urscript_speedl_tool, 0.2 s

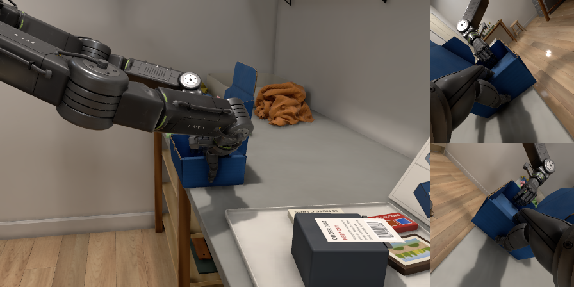R 1 366 954, -1 99 11, -26 -11 96, 4, tips 15 37 102, 15 52 106, 3 55 103, -11 53 102, -23 54 91. L -47 364 1164, 7 98 -20, -23 21 95, 4, tips 14 -31 105, 21 -47 105, 3 -48 104, -10 -49 102, -23 -54 91. Base. Camera 390, 1 28 96, 100 -3 0

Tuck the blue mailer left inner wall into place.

speedl(in_tool([0.000, -0.001, -0.009, 0.00, 0.00, 0.00]), a=5) # right
rq_move(255) # right
set_thumb([0.000, 0.000, 0.000]) # right
set_index([0.000, 0.000, 0.000]) # right
set_middle([0.000, 0.000, 0.000]) # right
set_ring([0.000, 0.000, 0.000]) # right
set_little([0.000, 0.000, 0.000]) # right
speedl(in_tool([-0.005, -0.005, -0.027, -0.35, -0.03, 0.02]), a=5) # left
rq_move(255) # left
set_thumb([0.000, 0.000, 0.000]) # left
set_index([0.000, 0.000, 0.000]) # left
set_middle([0.000, 0.000, 0.000]) # left
set_ring([0.000, 0.000, 0.000]) # left
set_little([0.000, 0.000, 0.000]) # left
set_base([0.000, 0.000, 0.00])
